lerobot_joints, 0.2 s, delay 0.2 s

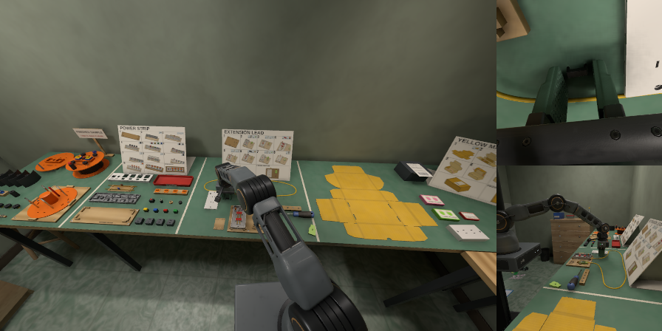R joints -24 67 56 0 57 33, 610 244 19, -1 0 -100, 16 99 0, 30. Torso joints 508. Base. Camera 24 162 745, 75 -4 -66, -6 -100 0
{"j1.pos": -23.9, "j2.pos": 67.1, "j3.pos": 56.2, "j4.pos": 0.1, "j5.pos": 57.3, "j6.pos": 32.9, "grip.pos": 31, "t1.pos": 508.5, "forward.pos": 0.0, "left.pos": 0.0, "turn_left.pos": 0.0}

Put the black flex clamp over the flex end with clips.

{"j1.pos": -23.7, "j2.pos": 67.4, "j3.pos": 55.6, "j4.pos": -0.2, "j5.pos": 57.1, "j6.pos": 31.8, "grip.pos": 11, "t1.pos": 508.5, "forward.pos": 0.0, "left.pos": 0.0, "turn_left.pos": 0.0}
